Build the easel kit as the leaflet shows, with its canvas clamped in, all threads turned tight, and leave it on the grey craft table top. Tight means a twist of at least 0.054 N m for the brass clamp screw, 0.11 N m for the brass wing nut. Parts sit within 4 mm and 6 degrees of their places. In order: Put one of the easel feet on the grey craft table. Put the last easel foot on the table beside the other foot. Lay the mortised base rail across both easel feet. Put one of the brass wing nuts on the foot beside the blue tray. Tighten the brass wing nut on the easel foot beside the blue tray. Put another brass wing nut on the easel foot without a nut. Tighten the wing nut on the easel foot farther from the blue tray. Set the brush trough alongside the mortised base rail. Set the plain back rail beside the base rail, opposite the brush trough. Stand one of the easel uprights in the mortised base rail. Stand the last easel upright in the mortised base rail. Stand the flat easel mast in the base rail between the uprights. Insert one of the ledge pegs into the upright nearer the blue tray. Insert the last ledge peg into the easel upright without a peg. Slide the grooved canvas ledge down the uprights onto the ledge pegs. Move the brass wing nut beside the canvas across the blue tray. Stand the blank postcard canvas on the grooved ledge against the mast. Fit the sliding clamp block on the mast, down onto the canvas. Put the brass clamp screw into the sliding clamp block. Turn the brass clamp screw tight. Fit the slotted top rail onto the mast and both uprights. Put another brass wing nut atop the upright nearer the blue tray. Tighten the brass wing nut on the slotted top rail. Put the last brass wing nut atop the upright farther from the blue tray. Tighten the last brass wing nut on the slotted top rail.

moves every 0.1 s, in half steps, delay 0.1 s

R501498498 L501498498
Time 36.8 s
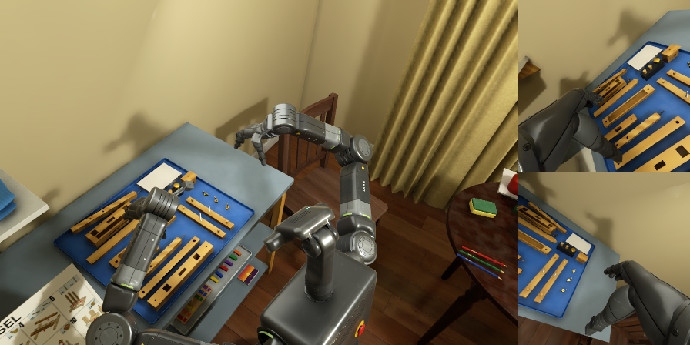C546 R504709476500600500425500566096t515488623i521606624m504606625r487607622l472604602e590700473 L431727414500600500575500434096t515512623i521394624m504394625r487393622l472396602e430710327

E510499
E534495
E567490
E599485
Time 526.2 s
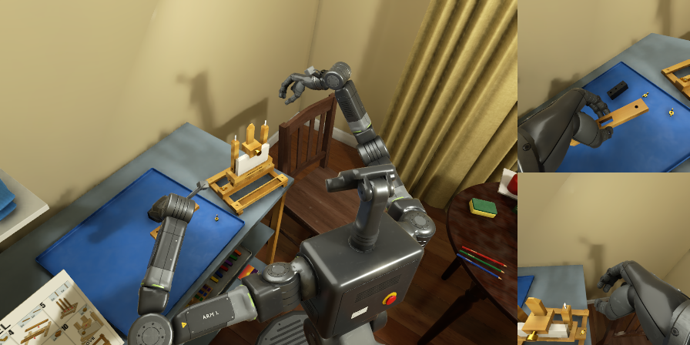C546 R535690531452587494460485591020t515529624i524564625m507564625r490540566l478539560e614712488 L449735428514598515575499434020t515471624i524436625m507435624r490458556l478459551e449714331

L576438582500504502500t504471489r500499499e476524671
L576440582500504502500e493500662
L576440582500504502500e505464636
L574440584500504500500e515432610
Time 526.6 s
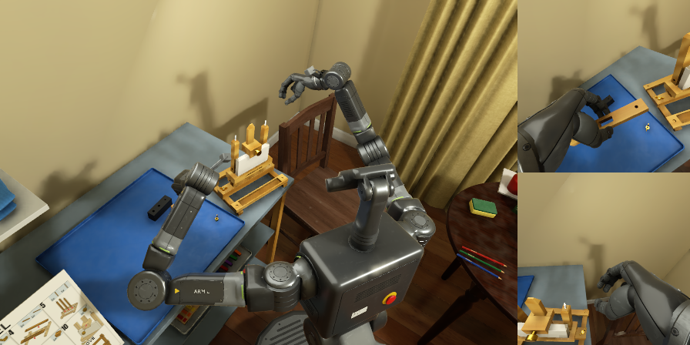C546 R535690531452587493460485591020t515529624i524564625m507564625r490540566l478539560e614712488 L463723445514598515573500432020t515471624i524436625m507435624r490457556l478459551e443720364

L574440584500504500500e522414593
L573440586502504500500e530412585
L571440587502504500500e539422584
L568440589502504500500e551438595
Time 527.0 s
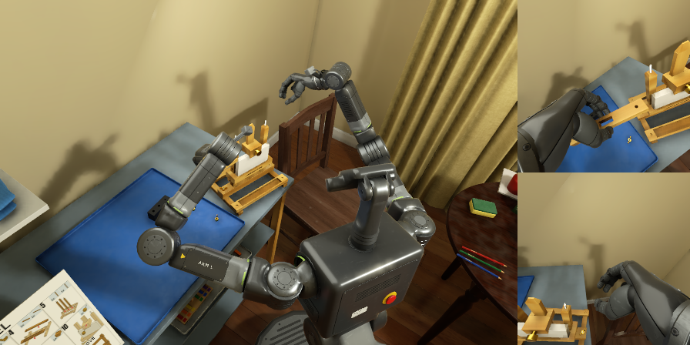C546 R535690531452587494460485591020t515529624i524564625m507564625r490540566l478539560e614712488 L478711462514598514571500430020t515471624i524436625m507435624r490457556l478459551e447704384

L568444589502504500500e557452595
L568448591502506500500e563458594
L565448592e572456584
L561458595502506500500
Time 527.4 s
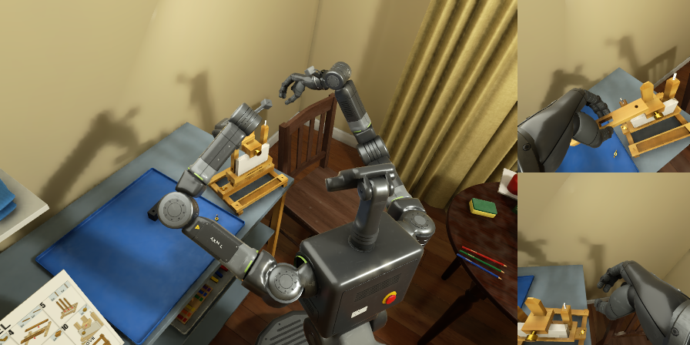C546 R535690531452587494460485591020t515529624i524564625m507564625r490540566l478539560e614712488 L491700481514598514569500428020t515471624i524436625m507435624r490457556l478459551e459693403

L557466601502506498500
L547482594500506498500
L533500575
L518514547t505471489m498514495
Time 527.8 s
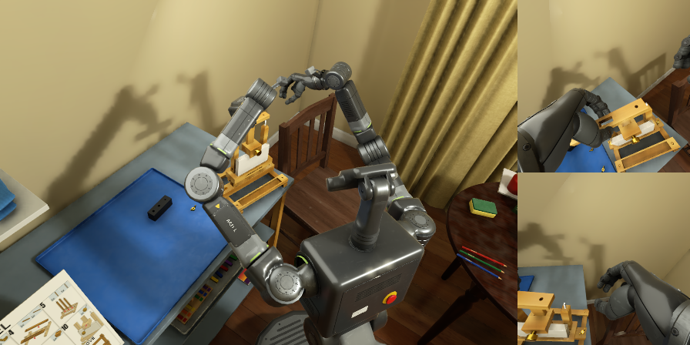C546 R536690531452587494460485591020t515529624i524564625m507564625r490540566l478539560e614712488 L503694501516598513566499425020t515471624i524436625m507435624r490457556l478459551e475686418

L505520522
L499514504
hold
hold
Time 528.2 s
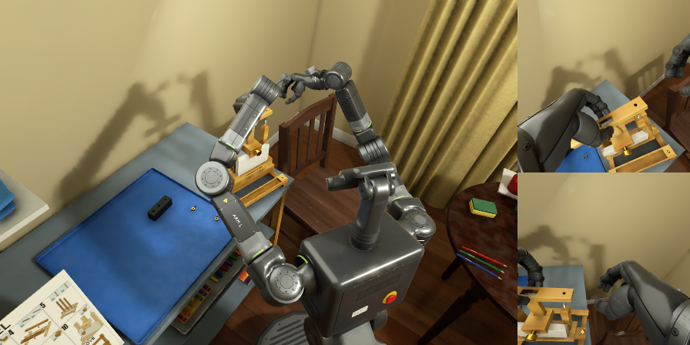C546 R536690531452587493460485591020t515529624i524564625m507564625r490540566l478539560e614712488 L505697508516598513566499425020t517471624i524436625m506436625r490457556l478459551e479688422

L500498498500502500500
hold
hold
hold
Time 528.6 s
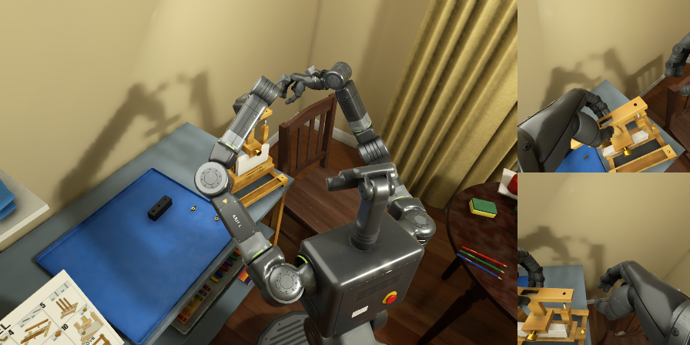C546 R536690531452587493460485591020t515529624i524564625m507564625r490540566l478539560e614712488 L505697508516598513565499424020t517471624i524436625m506436625r490457556l478459551e479688422

hold
R499496496 L499498496t502471489
L497498493
hold
hold
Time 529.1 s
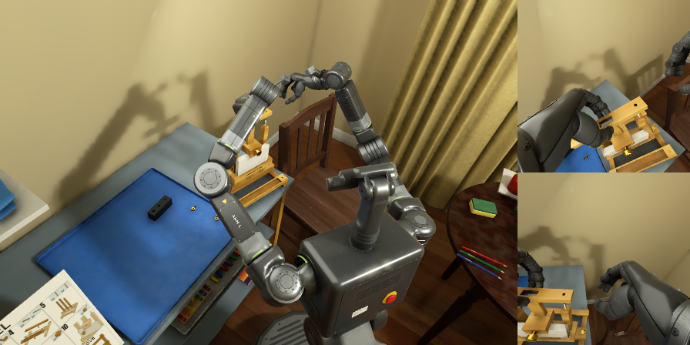C546 R535690531452587493460485591020t515529624i524564625m507564625r490540566l478539560e614712488 L505697507516598513565499424020t516471624i524436625m506436625r490457556l478459551e478688422

hold
L500502498500502500500
L500508498500504502500
L501518496502506502500
L499526496
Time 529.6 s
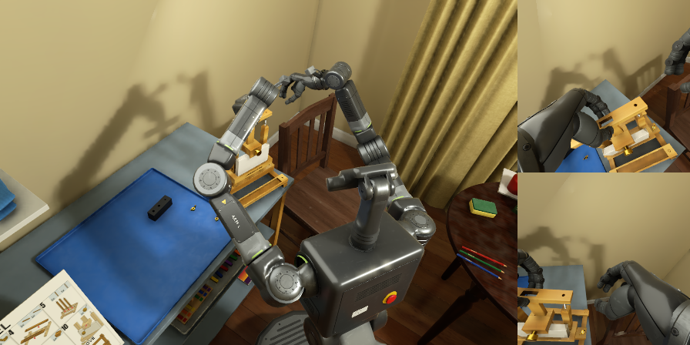C546 R535690531452587493460485591020t515529624i524564625m507564625r490540566l478539560e614712488 L505698507516598512564499423020t516471624i524436625m506436625r490457556l478459551e478689422

L499524496
L500518498
L500510498
L500506498
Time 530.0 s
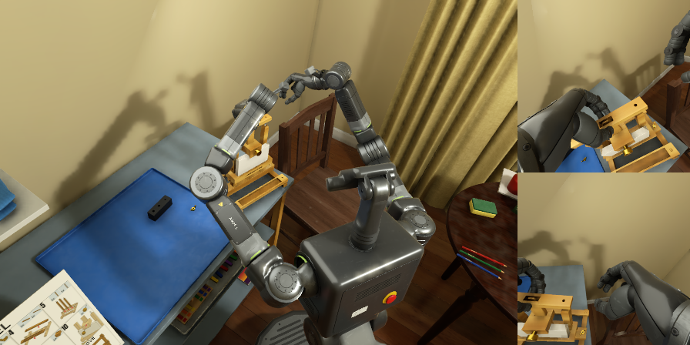C546 R535690531452587493460485591020t515529624i524564625m507564625r490540566l478539560e614712488 L505703507515598513563500422020t516471624i524436625m506436625r490457556l478459551e475692421

L500502498
hold
Lt501471488i497515495
hold
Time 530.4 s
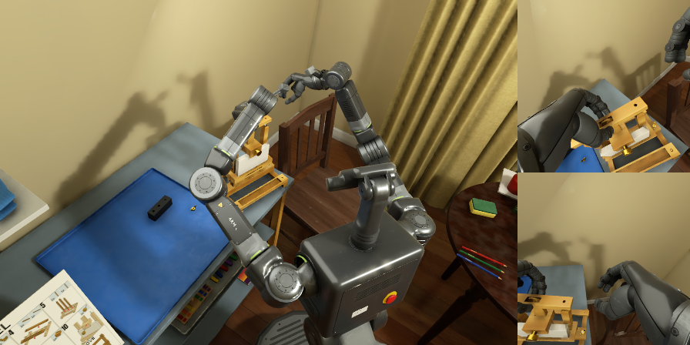C546 R535690531452587493460485591020t515529624i524564625m507564625r490540566l478539560e614712488 L505704507515598513563500422020t516471624i524436625m506436625r490457556l478459551e475693421

hold
hold
hold
L501508496
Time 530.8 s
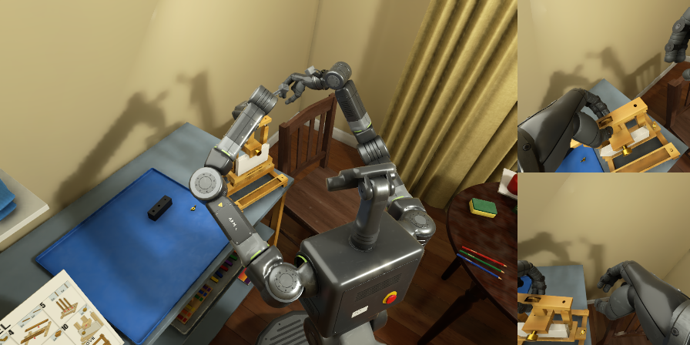C546 R535690531452587493460485591020t515529624i524564625m507564625r490540566l478539560e614712488 L505704507515598513563500422020t515471624i523435625m506436625r490457556l478459551e475693421

L501518496e494508499
L501524496500500502500e493506496
L500518498e496508499
L500508498e498504500
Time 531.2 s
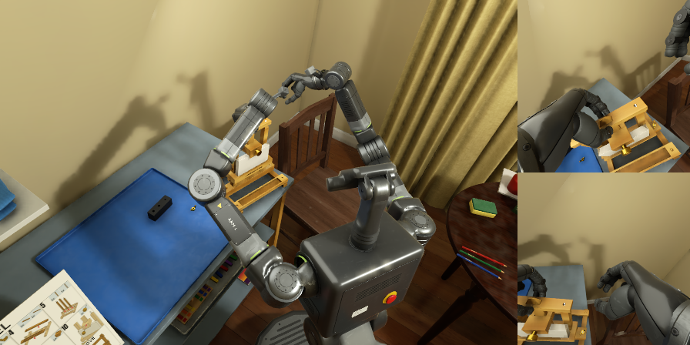C546 R535690531452587493460485591020t515529624i524564625m507564625r490540566l478539560e614712488 L505708507515598513563501422020t515470624i523435625m506436625r490457556l478459551e474694421

Le502502502
hold
hold
hold
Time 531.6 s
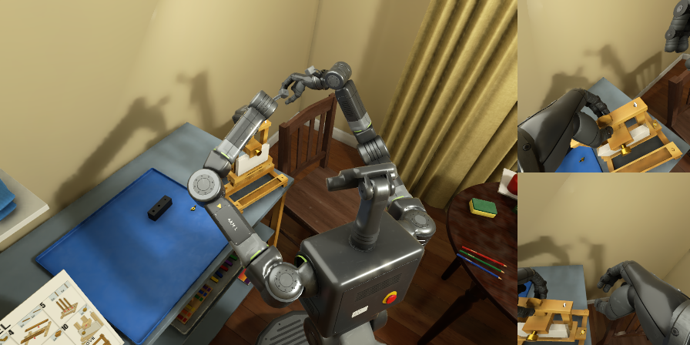C546 R535690531452587493460485591020t515529624i524564625m507564625r490540566l478539560e614712488 L505709507514598513563501422020t515470624i523435625m506436625r490457556l478459551e474694421

Lt501485496i499508498m500507497
Lt499500500i500501500m500501500
Lt500501500i500499500m500499500
Lt500501500i500498500m500498500
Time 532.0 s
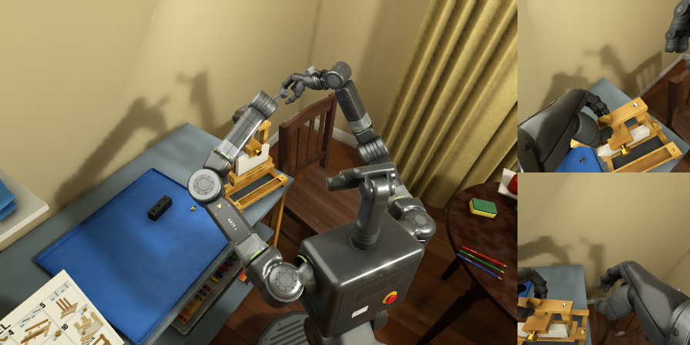C546 R535690531452587493460485591020t515529624i524564625m507564625r490540566l478539560e614712488 L505709507514598513563501422022t515472624i523435625m506435625r490457556l478459551e474694421

Lt500501500i500497500m500498500
Lt500502500i500497500m500497500
Lt500506500i500495500m500494500r500501504l500501502
Lt500505500m500495500l500502505
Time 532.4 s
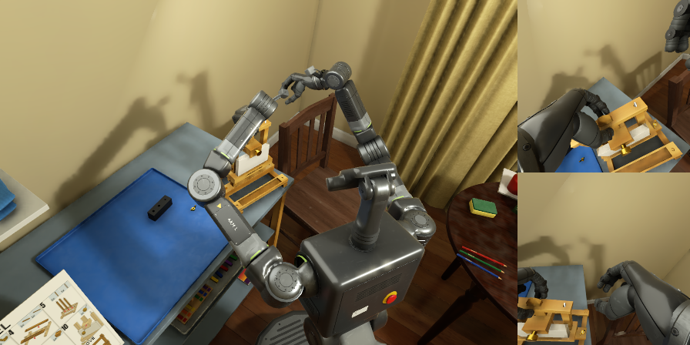C546 R535690531452587493460485591020t515529624i524564625m507564625r490540566l478539560e614712488 L505709507514598513563501422027t515474624i523432625m506433625r490457556l478459551e474694421

Lr500502507l500501504
hold
L501496496r500499503l501500502
L501492496r500500502
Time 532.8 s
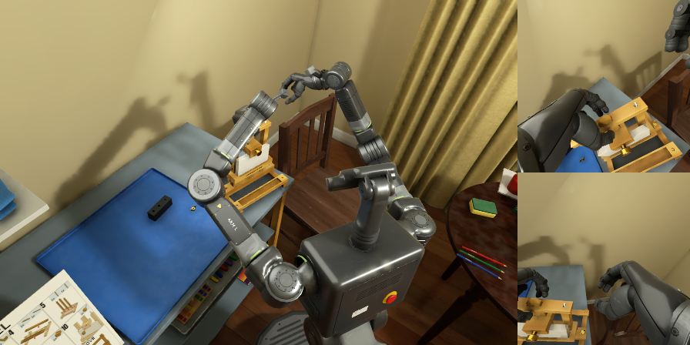C546 R535690531452587493460485591020t515529624i524564625m507564625r490540566l478539560e614712488 L505709507514598513563501422036t515479624i523428625m506428625r490459563l478460556e474694421

L500476498r500500502l500500502
L500456498l500500502
L500446498r500501501
L501450496r500501501
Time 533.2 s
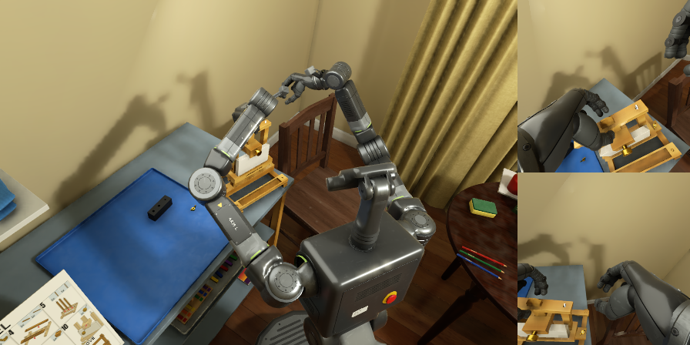C546 R535690531452587493460485591020t515529624i524564625m507564625r490540566l478539560e614712488 L505705507514598513563501422036t515479624i523428625m506428625r490459565l478460558e475692421

L501464496l500501501
hold
R498498498 L500494498
hold
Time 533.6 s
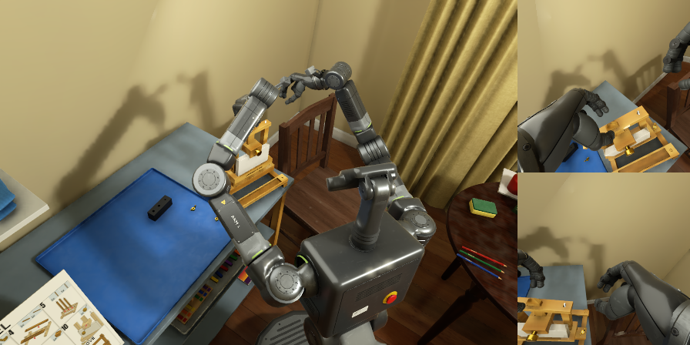C546 R536690531452587493460485591020t515529624i524564625m507564625r490540566l478539560e614712488 L505698507514598513563501422036t515479624i523428625m506428625r490460566l478461559e477688421

hold
hold
Lt500503501i500495501m500504498l501500500
Lt500513502i498484502m499517487
Lt500525500i496474500m499527469
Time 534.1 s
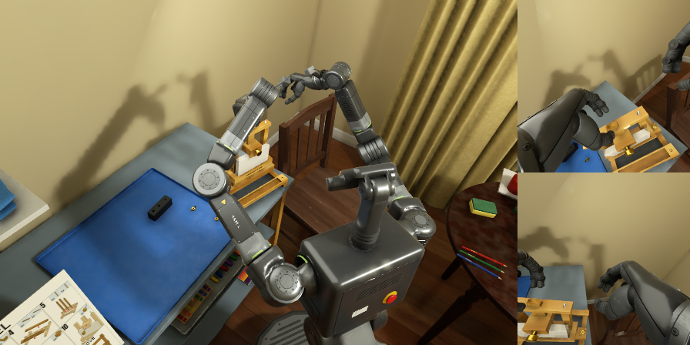C546 R535690531452587493460485591020t515529624i524564625m507564625r490540566l478539560e614712488 L505698507514598513563501422037t515480625i523427626m506429625r490460566l478461560e477688421

Lt500528498i493476498m500523461
Lt500520497i494483496m501511468
Lm501503483
Lm501501493
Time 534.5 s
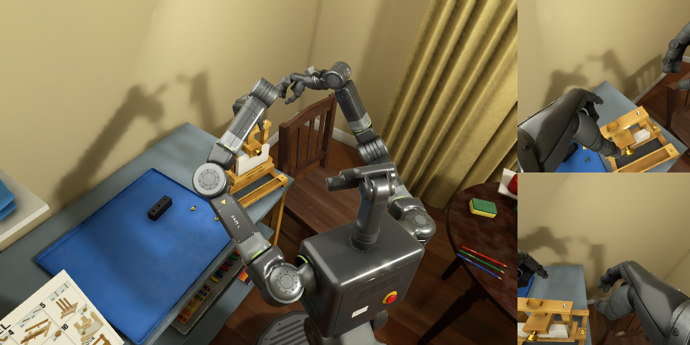C546 R535690531452587493460485591020t515529624i524564625m507564625r490540566l478539560e614712488 L505698507514598513563501422067t515509624i517397625m505457584r490460566l479461560e477688421

Lm500499495
hold
hold
hold
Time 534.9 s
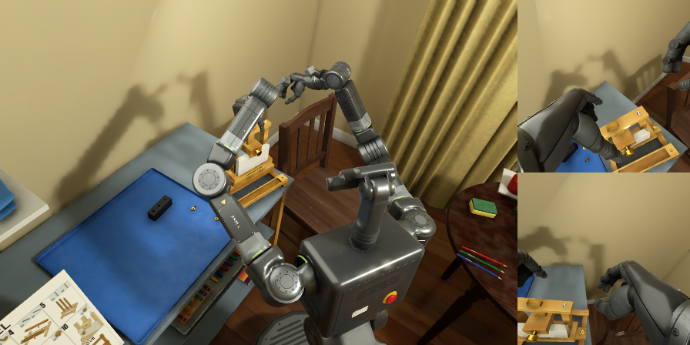C546 R535690531452587493460485591020t515529624i524564625m507564625r490540566l478539560e614712488 L505698507514598513563501422069t515512623i515398625m506456574r490460566l479461560e477688421

hold
L489502487500498500500t500494501i499501500
L475510476498498500500t500488501i499507500
L452522459496498499500t500486500i500510500
L434534446494498501500t500488496i500508499
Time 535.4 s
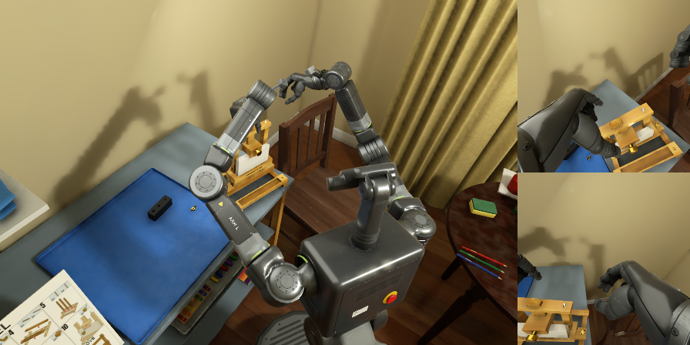C546 R535690531452587493460485591020t515529624i524564625m507564625r490540566l478539560e614712488 L501699504514598512564500423058t515503624i515405626m506456574r490460566l479461560e475689420

L426550438494498501500t500489489i500509490e431534442
L428562439493498503500t501488484i501512483
L431572444493498503500t501490487i501510484
L435578451495498505500t501489492i501509491
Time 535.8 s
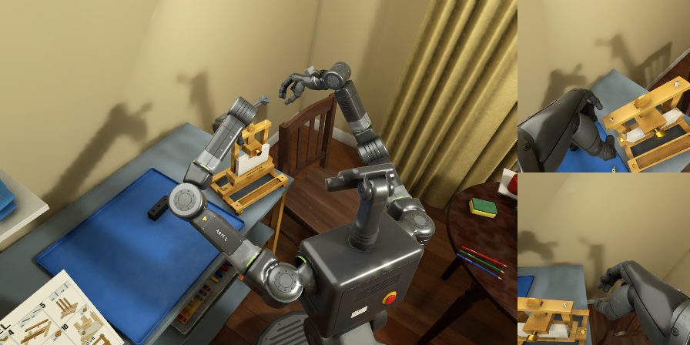C546 R535690531452587493460485591020t515529624i524564625m507564625r490540566l478539560e613712488 L488709494513599509565498424036t516488614i515418616m506456574r490460566l479461560e462696409

L443588454497498505500t501490497i501510498
L448594458497496505500t500494499i501511500
L453596461497494505500t501494500i501505500
L455600463497492505500t500499500i500501499e474542451
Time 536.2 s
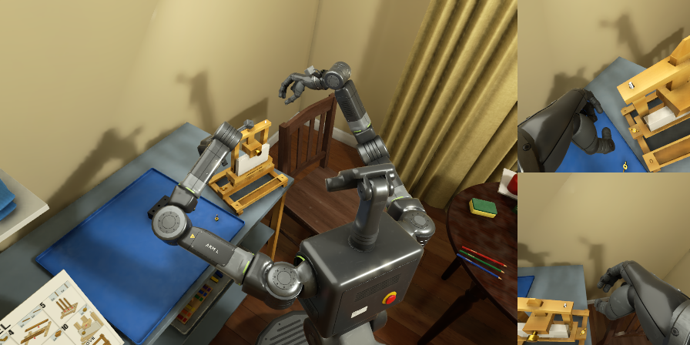C546 R535690531452587493460485591020t515529624i524564625m507564625r490540566l478539560e613712488 L476726485510599506566498425018t517477606i517431608m506456574r490460566l479461560e452707398

L458602468497490505500t500498498i501506497m500500498r500499498l500500499
L458602468497488505500t500502500i500502500m501500500r500499500l500499500
L459602470496486507500t500498500i500500501m500500501r500500501l500500501
L459600470494484507500t501494499i501504499m500500499r500500499l500500499
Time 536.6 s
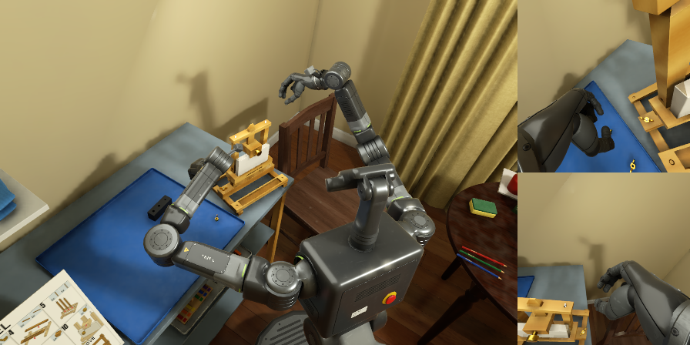C546 R535690531452587493460485591020t515529624i524564625m507564625r490540566l478539560e613712488 L465750477505600504572499431014t517475606i518435607m506456573r490459565l479461559e448716388

L457598472495482505500t500499500i500500501m500500501r500501500l500501500
L455588474495480505500t500498499i500503499m500500501l500500499e497530479
L464564480497482505500t500501501i499498501r500500501l500500501e500514492
L474542486497486503500e501510496
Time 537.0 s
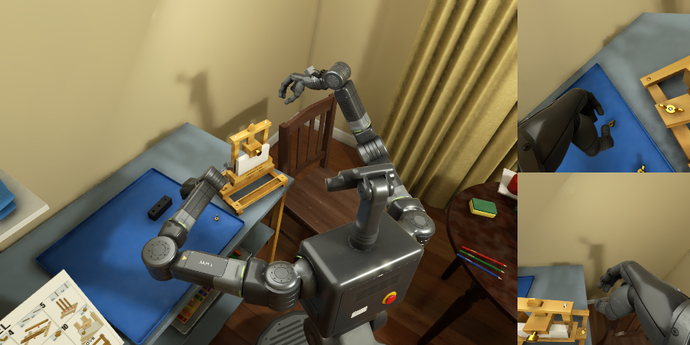C546 R535690531452587493460485591020t515529624i524564625m507564625r490540566l478539560e613712488 L456769472501600501580500440010t517471605i518436607m506457574r490460566l479461559e446723382

L489518493
Li500499500
hold
hold
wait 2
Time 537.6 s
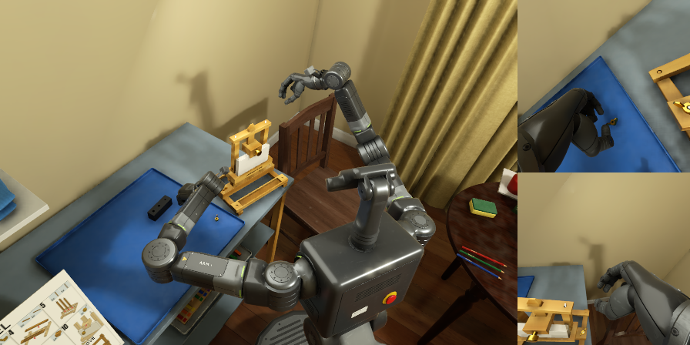C546 R535690531452587493460485591020t515529624i524564625m507564625r490540566l478539560e613712488 L454773470500600500583500444011t517471606i518434608m506456574r490460566l479461560e446725381

L504496501
hold
hold
hold
L500522502
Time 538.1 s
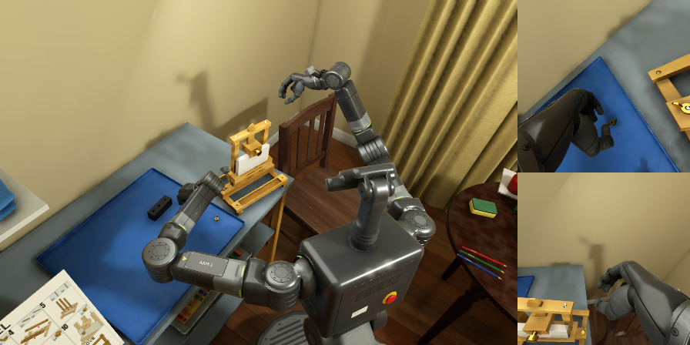C546 R535690531452587493460485591020t515529624i524564625m507564625r490540566l478539560e613712488 L454773471500600500583500444011t517471606i518434608m506456574r490460566l479461560e446725382

L497544503500502502500
L498552502
L498540500
L500524498
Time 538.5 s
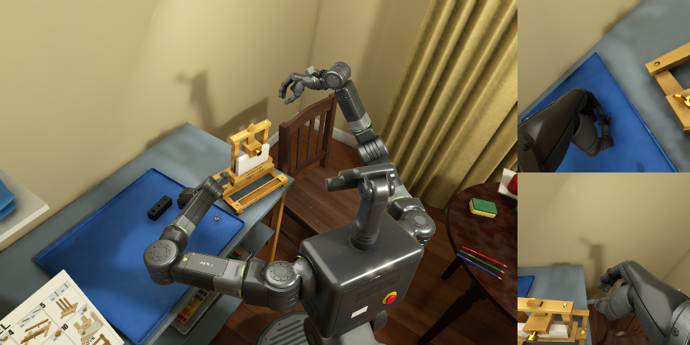C546 R535690531452587493460485591020t515529624i524564625m507564625r490540566l478539560e613712488 L453781471500600500582500443011t517472606i518434608m506456574r490460566l479461560e447728382

hold
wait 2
Lt500497500i500502500
Lt500495500i500504500
Li500504500
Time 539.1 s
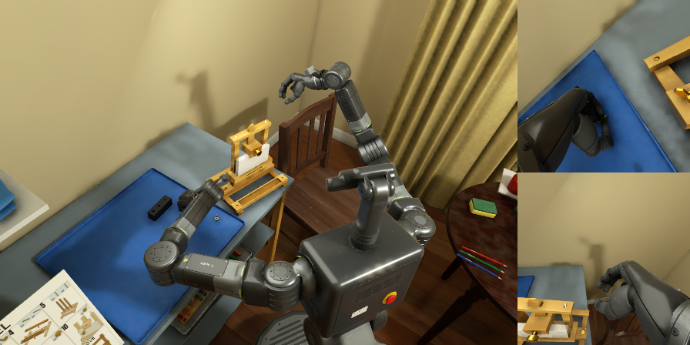C546 R535690531452587494460485591020t515529624i524564625m507564625r490540566l478539560e613712488 L453783471500600500582500443011t517471606i518435607m506456574r490460566l479461560e447729382

Li500504500
Li500504500
Lt500499500i500504500
Lt500498500i500504500
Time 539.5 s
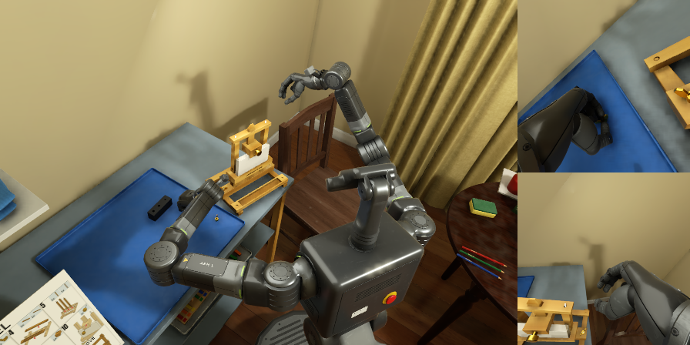C546 R535690531452587493460485591020t515529624i524564625m507564625r490540566l478539560e613712488 L453783471500600500582500443004t517466606i518440607m506456574r490460566l479461560e447729382

Lt501500500i500500501
Lt500499499i500501499m500500499r500500499l500500499
Lt501497498i501504498m500500497r500500497l501500497
hold
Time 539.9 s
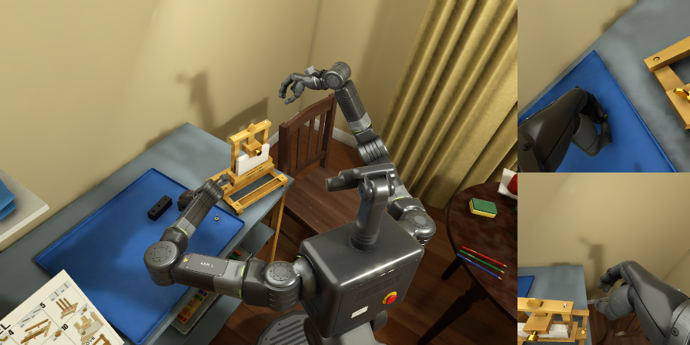C546 R535690531452587494460485591020t515529624i524564625m507564625r490540566l478539560e613712488 L453783471500600500582500443003t518466606i518441608m506456574r490460566l479461560e447729382

Lt500497499m500500497r500500497l501499497
Lt500498500i500502500m500500497r500500497l500500497
Lm500500497l500500498
Lm500500497r499499498l500499499
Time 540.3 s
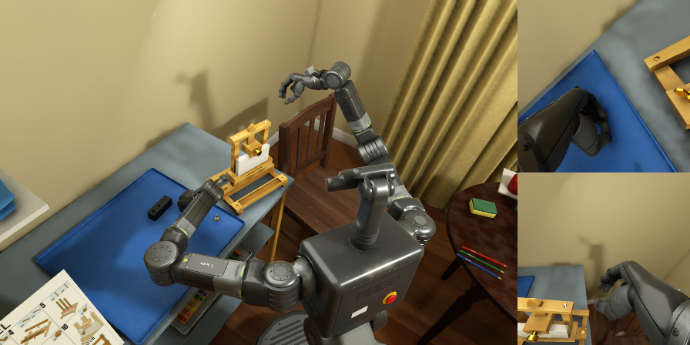C546 R535690531452587493460485591020t515529624i524564625m507564625r490540566l478539560e613712488 L453783471500600500582500443002t518466606i519442607m506456571r490460562l479460556e447729382

Lt500498499
hold
hold
L500500498
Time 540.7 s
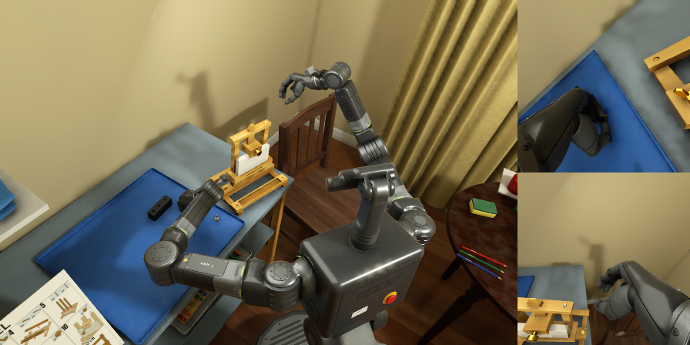C546 R535690531452587494460485591020t515529624i524564625m507564625r490540566l478539560e613712488 L453783471500600500582500443002t518466606i518442608m506456567r490459560l479460555e447729382

hold
hold
L502492498
L501482496t500497499i501502499
L502458490m500500499r500499499l500500499
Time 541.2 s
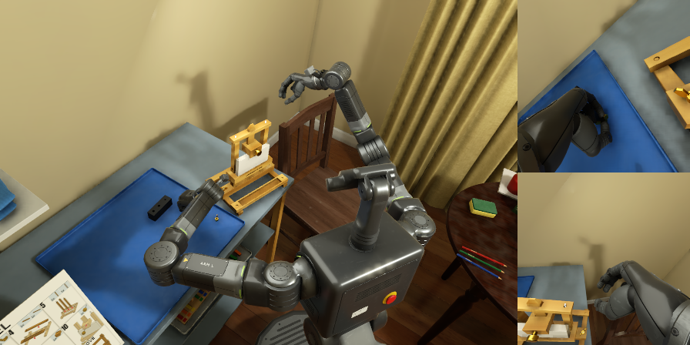C546 R535690531452587493460485591020t515529624i524564625m507564625r490540566l478539560e613712488 L453783471500600500582500443002t518466606i518442608m506456567r490459560l479460555e447729382

L502434480t500498499i500502499
L502416462m500500501e488460471
L503410441r500500501l501500501
L500410426
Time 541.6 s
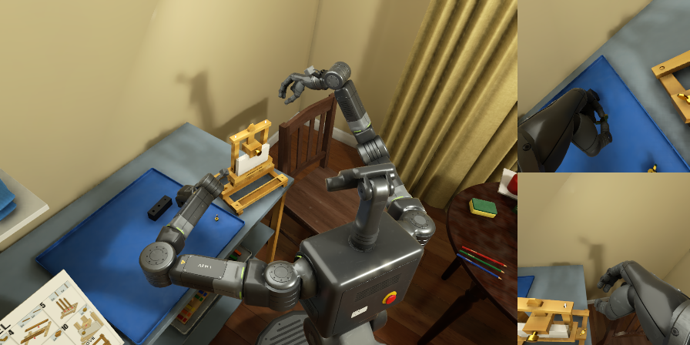C546 R535690531452587493460485591020t515529624i524564625m507564625r490540566l478539560e613712488 L453770466499600500582501443002t518466606i518442608m506456567r490458559l478459554e445724378

L501412420
L502414418t500497499i501503498m500500499r500500499
L502412418m500499498l500500499
L503416421t500496498i501504498r500499498l500500498
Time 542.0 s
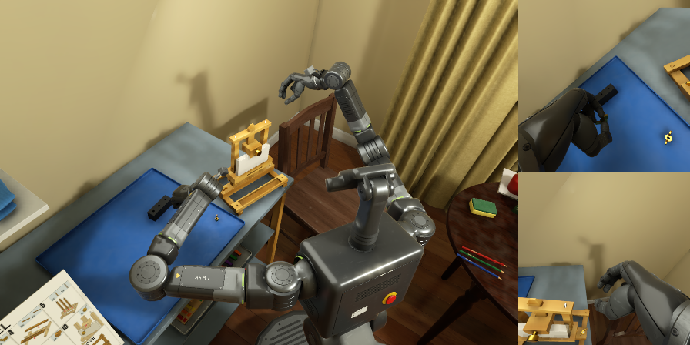C546 R535690531452587493460485591020t515529624i524564625m507564625r490540566l478539560e613712488 L453753450499600500582501443002t518466606i519442608m506456567r490459560l479459555e443718365

L502422427m500499498r500499498
L502440443m500500497r500499497l500499498
L502458464i500505498
L502478482t501496499m500500498
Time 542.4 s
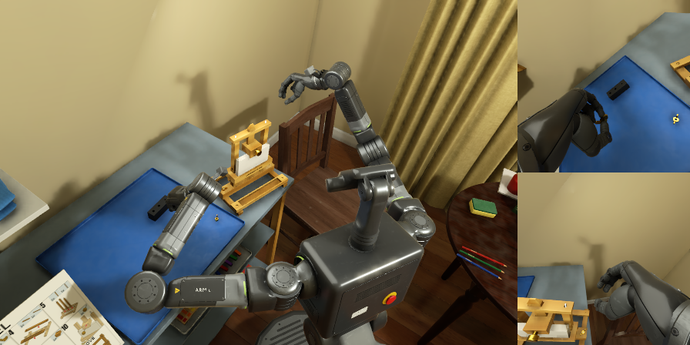C546 R535690531452587494460485591020t515529624i524564625m507564625r490540566l478539560e613712488 L453739437499600500582501443002t517465606i519442608m506455564r490458557l478459552e444714353

Lt500497499i500503498
Lt500498500i500502499m500500502r500500501l501501501
Lm500501503r500501502l501501502
Lm500501504r500501503
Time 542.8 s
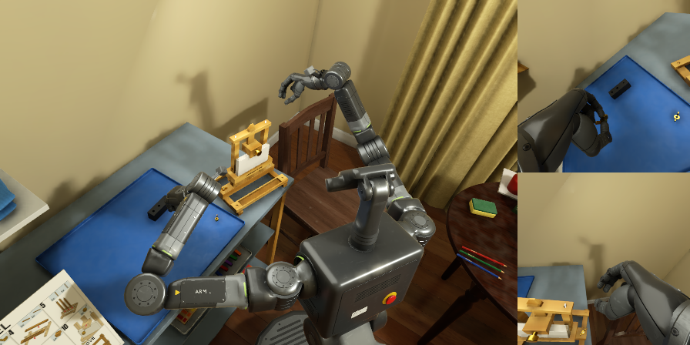C546 R535690531452587493460485591020t515529624i524564625m507564625r490540566l478539560e613712488 L453738435500600500582500443002t517466606i518442608m506456564r490458557l478459552e444713352

Ll500500502
L504496499
hold
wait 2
B503497497
